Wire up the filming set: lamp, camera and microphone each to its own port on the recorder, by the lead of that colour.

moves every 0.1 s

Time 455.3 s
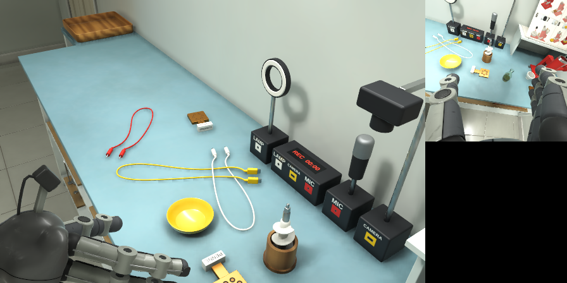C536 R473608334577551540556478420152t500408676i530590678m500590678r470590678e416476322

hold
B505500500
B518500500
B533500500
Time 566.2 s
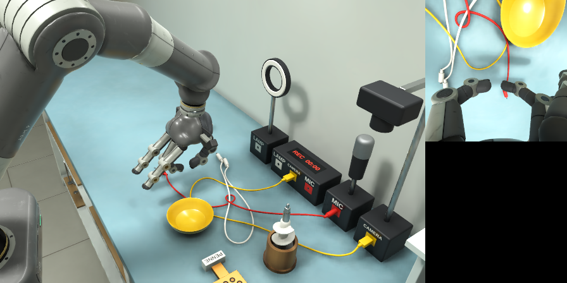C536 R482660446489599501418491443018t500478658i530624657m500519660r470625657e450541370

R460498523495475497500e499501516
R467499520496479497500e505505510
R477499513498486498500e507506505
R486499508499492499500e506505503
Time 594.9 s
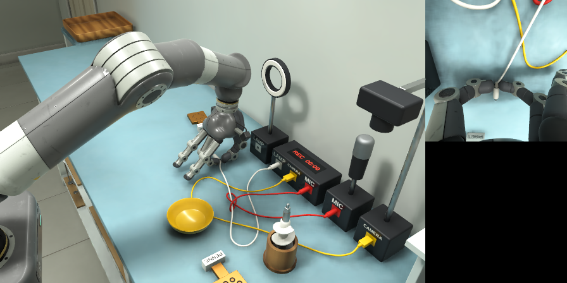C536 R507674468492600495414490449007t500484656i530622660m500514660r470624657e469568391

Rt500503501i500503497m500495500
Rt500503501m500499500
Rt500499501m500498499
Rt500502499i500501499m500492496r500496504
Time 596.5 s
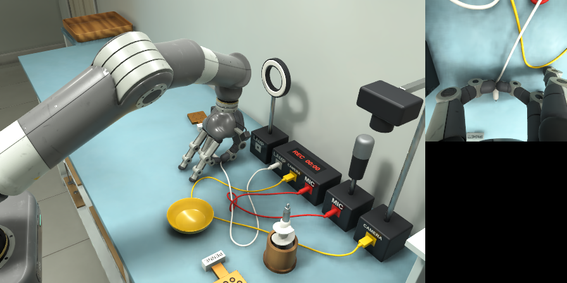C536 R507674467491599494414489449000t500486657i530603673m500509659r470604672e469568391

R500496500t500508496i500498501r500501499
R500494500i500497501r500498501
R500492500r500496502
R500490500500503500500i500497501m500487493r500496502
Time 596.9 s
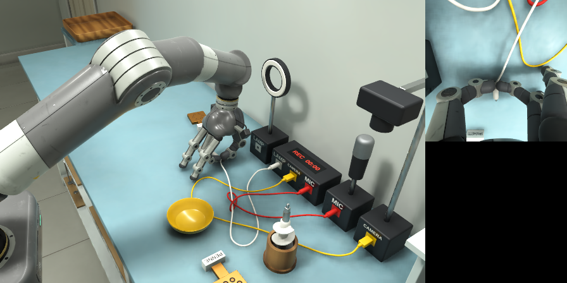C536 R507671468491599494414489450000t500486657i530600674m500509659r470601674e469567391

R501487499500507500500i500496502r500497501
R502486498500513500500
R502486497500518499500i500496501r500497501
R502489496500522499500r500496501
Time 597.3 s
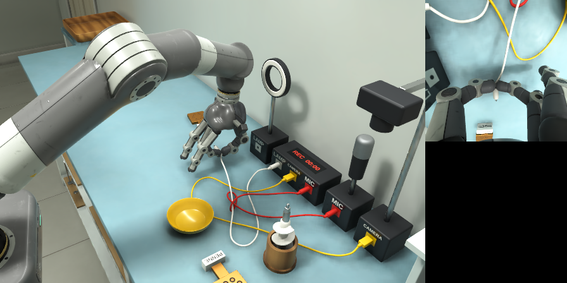C536 R507666467491599496406490466000t500486657i530596676m500509660r470598675e467563390

R503491496500525500500
R504493496500527501500e500496492
R506494496501527502500
R506496496501526503500
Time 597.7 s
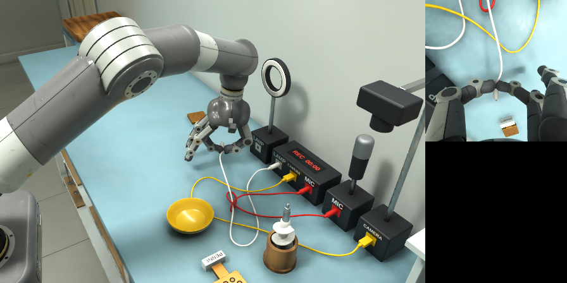C536 R509662465489599501401489505000t500486657i530594676m500509660r470594676e466561387

R507497497501526503500
R508498497502526504500
R509499496502526504500
R509500497502526505500
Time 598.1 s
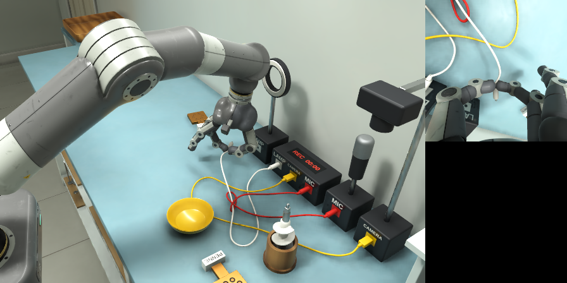C536 R512661464485599508412483544000t500486657i530594676m500509660r470594676e467561384

R510500498502526505500
R511502499502526504500
R512504501502526504500
R512506503501523504500
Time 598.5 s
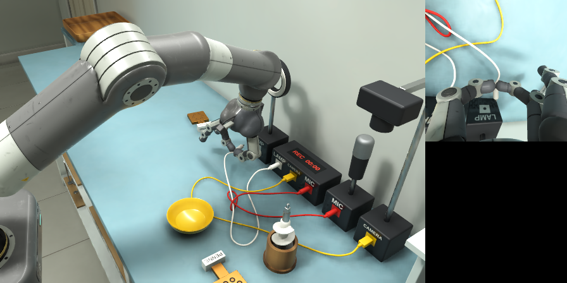C536 R517662464483597517437476574000t500486657i530594676m500509660r470594676e468561382

R512506504501520504500
R510505504501514503500
R508503503501508501500
R505502503501504500500
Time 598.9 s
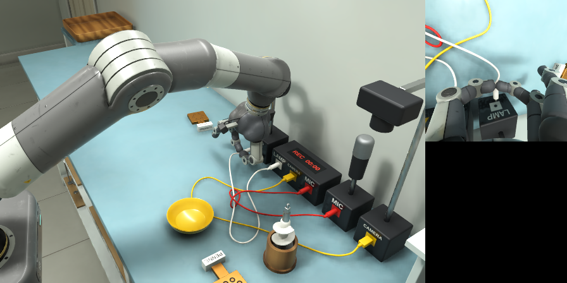C536 R521665466483596522457473586000t500486657i530594676m500509660r470594676e470564382

Rt500506497i500500501m500491495r500500501
R501500500t500504498m500494497
hold
R500500500
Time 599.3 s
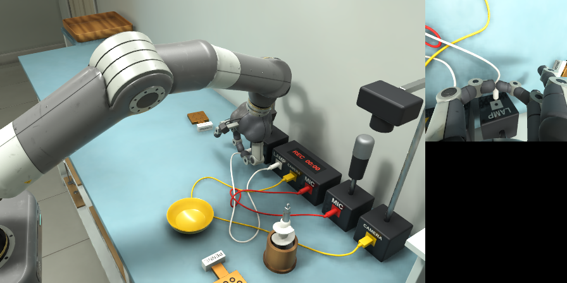C536 R522665466484596523458472586000t500486658i530594677m500509660r470594677e470565382

Rt500504498
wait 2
R501499500500500499500
R502498501500501498500
R502498501501501498500
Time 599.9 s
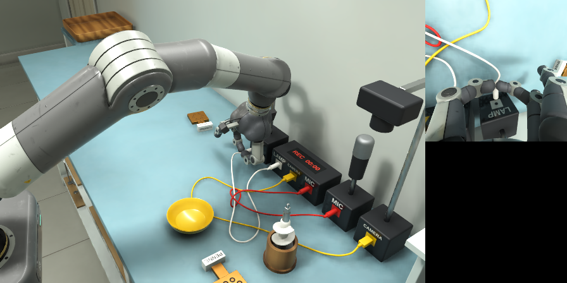C536 R523664466485596523458473587000t500486658i530594677m500509660r470594677e470564382

R502498502501501497500
R502499501
R502501502
hold
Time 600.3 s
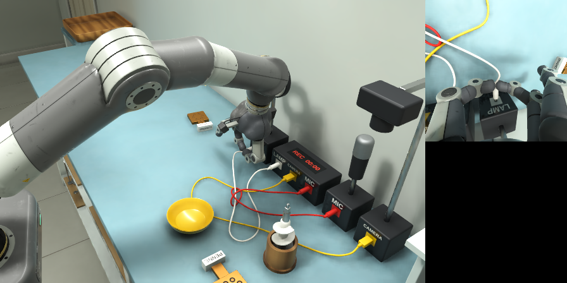C536 R524664467488596524458473587000t500486658i530594677m500509660r470594677e469563382

R501502501
R501502501
R502502502
R502502502
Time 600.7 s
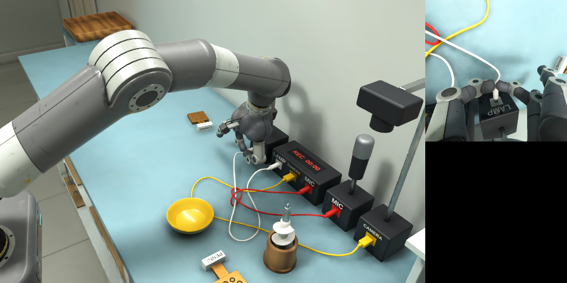C536 R524665468488596524458473587000t500486658i530594677m500509660r470594677e470565383

R502501501
R502501501
R502500501
R502500501
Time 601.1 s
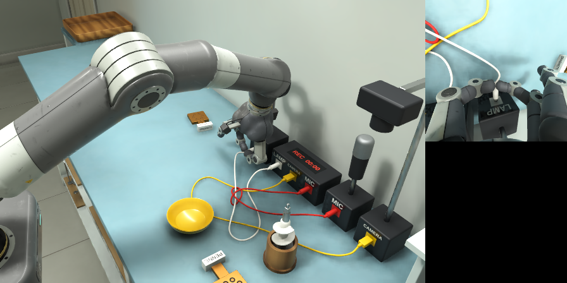C536 R525666468488596524458473587000t500486658i530594677m500509660r470594677e470565384

Ri500500499r500500499
Rt500505498m500492496
Rt500506497m500491495
Rt500507497i500501500m500489494
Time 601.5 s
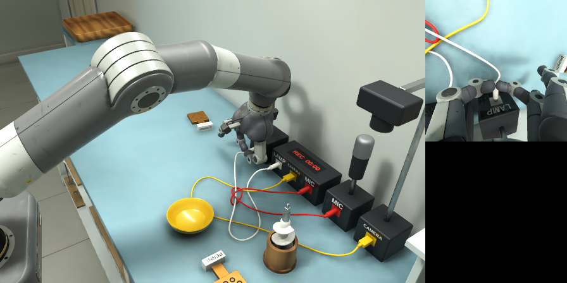C536 R525666468488596524458473587000t500486658i530594676m500509660r470594676e470565384

R502499500t500511494i500504499m500483489r500504499
R503498501t500516490m500475482
R504499502t500517489i500501500m500474481r500501500
R505499502i500498501m500474481r500498501
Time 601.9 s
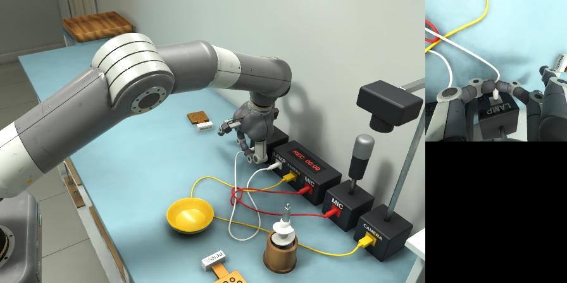C536 R525666469487596524458473587000t500487658i530597675m500509660r470597675e470566384

R506499503m500474481
R506499503t500517488r500498501
R508499503i500499500
R509498504
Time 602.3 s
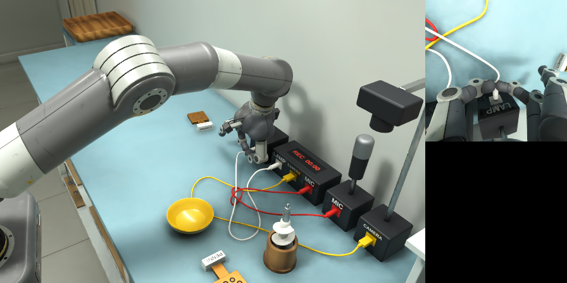C536 R526666469487596524458473587000t500487658i530595676m500508660r470595676e471567385

hold
hold
R508498503
hold
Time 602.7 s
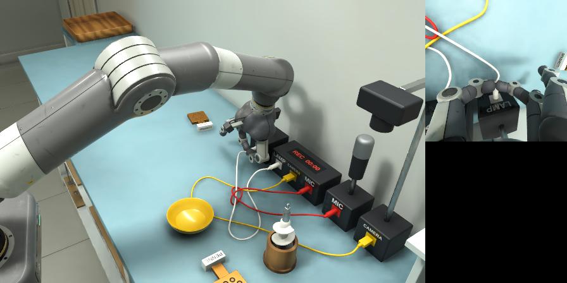C536 R527666469487596524458473587000t500487658i530595676m500508660r470595676e471568385

hold
R507498504
R508499504501500499500
R509499504
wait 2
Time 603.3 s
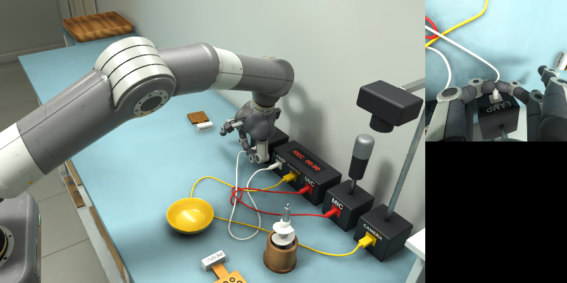C536 R527666469487596524458473587000t500487658i530595676m500508660r470595676e471568385

R504499502
R500500500t500517489
R499500499t500512492i500507496m500482487r500507496
R499500499t500500497i500520489m500498496r500517491
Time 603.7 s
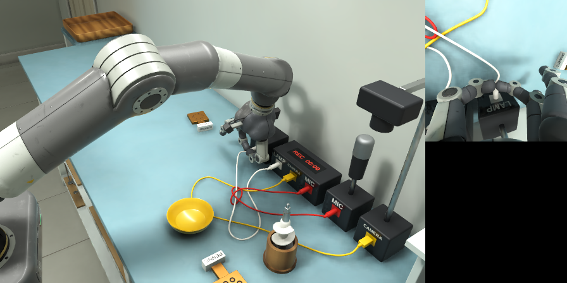C536 R527666469488596524458473587000t500487658i530599674m500509660r470599674e471566384

R498500499t500492501i500522487m500510500r500521487
Rt500491501i500516489m500512501r500518488
R499498499t500491501i500512490m500512502r500512490
R500497499t500496500m500505501r500509493
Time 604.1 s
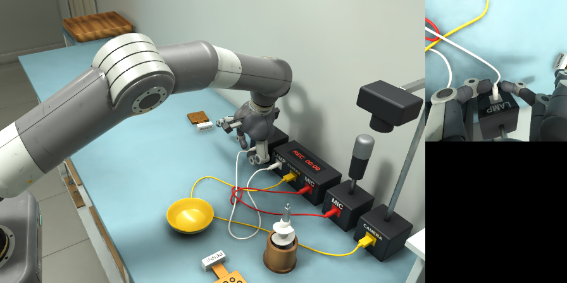C536 R526665469488596524458473587019t500478658i530621660m500520660r470620661e471566384

R500496498m500501500
R499495498m500499500
R497493496r500504496
R495492495r500503497
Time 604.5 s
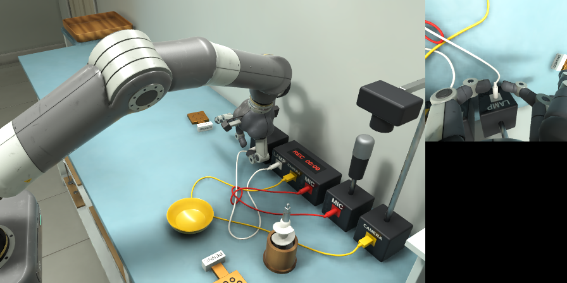C536 R525663468488596524458473587019t500478658i530624657m500520660r470623659e470564383

R495492495
R496494496
hold
hold
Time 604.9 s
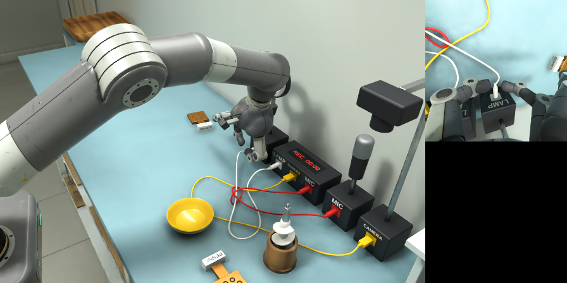C536 R524661466488596525458473587019t500477658i530624657m500520660r470622659e468561381

hold
Re502503498
Re506506492
R500500499e509509488
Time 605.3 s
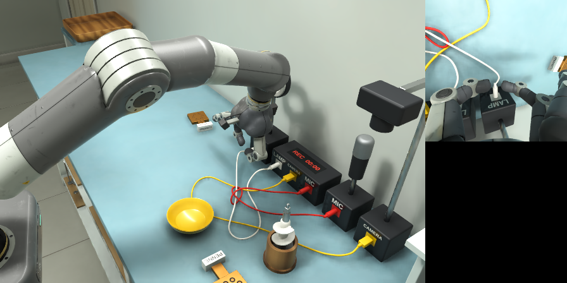C536 R524661466488596524458473587019t500477658i530624657m500520660r470622659e469563380

Re511512486
Re511513486
Re511514487
Re511515487
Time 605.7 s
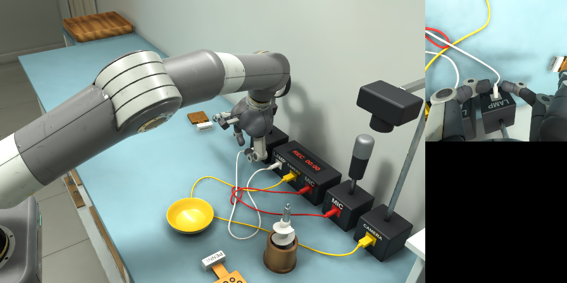C536 R524661466488596524458473587019t500478658i530624657m500520660r470622659e474568374

Re511516488
Re511517489
Re510518489
Re507513493
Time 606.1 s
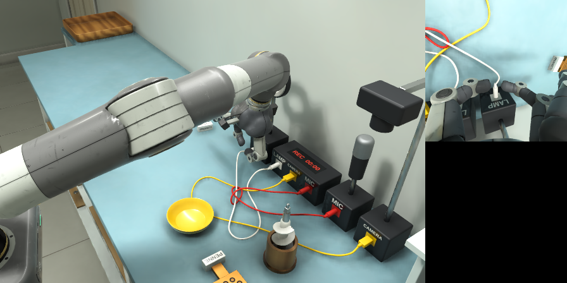C536 R524661466488596524458473587019t500478658i530624657m500520660r470622659e478575369

hold
hold
R499499501t500499500m500501500
R495496500500500499500t500491500m500509500
R488493500500500497500t500484503m500518505
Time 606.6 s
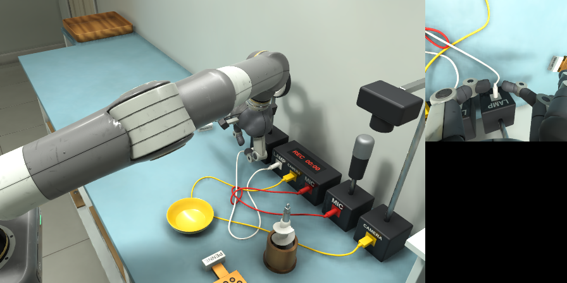C536 R523660466488596524458473587024t500475658i530624657m500522660r470622659e479576367

R479486500501500494500t500482510m500519514
R470480500502500491500t500483516e484470480
R462475500503500488500t500489512m500510510e478463478
R457473501503500487500e471458481
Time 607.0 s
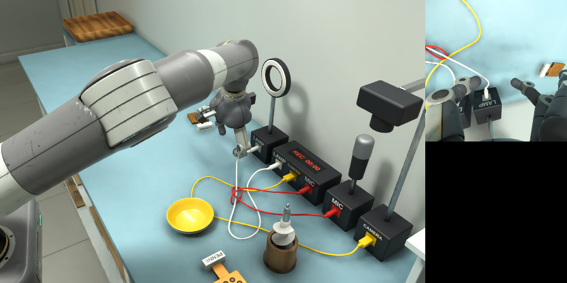C536 R511652467502596527455477586065t500455672i530624657m500543675r470622659e471563360

R454472501503500487500m500503502e465456486
R454472501503500487500e460457490
R455472500503500487500e456459493
R455472500503500487500t500500499e451460496
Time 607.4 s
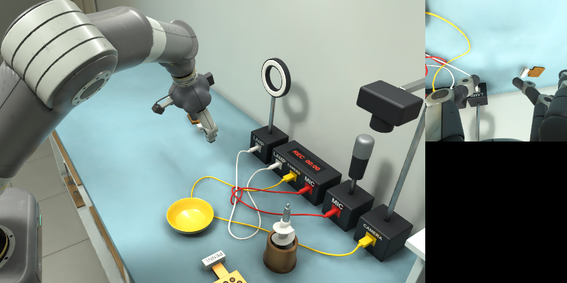C536 R492640467522593531451483585070t500453675i530624657m500546677r470622659e454544355

R455473500503500487500t500499500e446462499
R456473501503500487500e444466500
R460476501502501489500e448474500
R467480500502501491500e457482500
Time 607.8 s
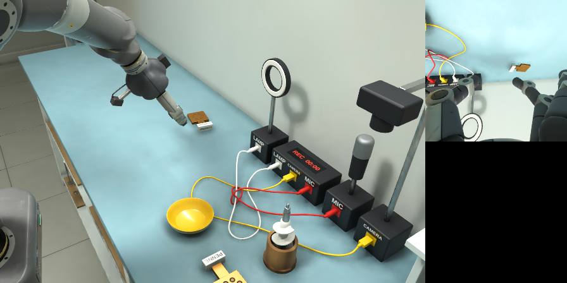C536 R473628468539585535449489585070t500452674i530624657m500546677r470622659e429529355

R477486500502500494500e472489498
R486492500501500497500
R494497500
R499499501500499499500
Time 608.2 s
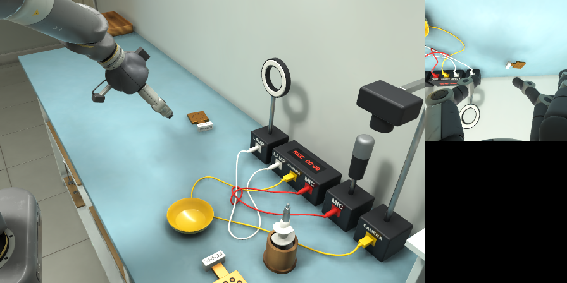C536 R466624468545582536448491585070t500452674i530624657m500546677r470622659e421525354

hold
R500500500500500500500
hold
hold
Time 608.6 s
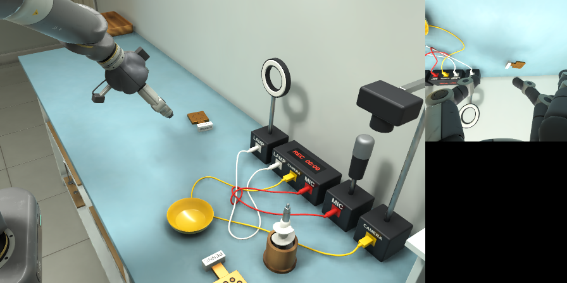C536 R466624468545581536448491585070t500452674i530624657m500546677r470622659e421525354

hold
hold
hold
hold
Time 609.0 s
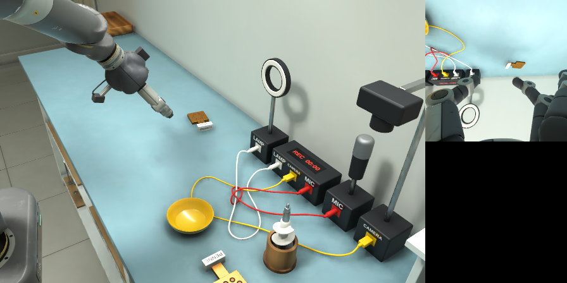C536 R466624468545581536448491585070t500452674i530624657m500546677r470622659e421525354

done
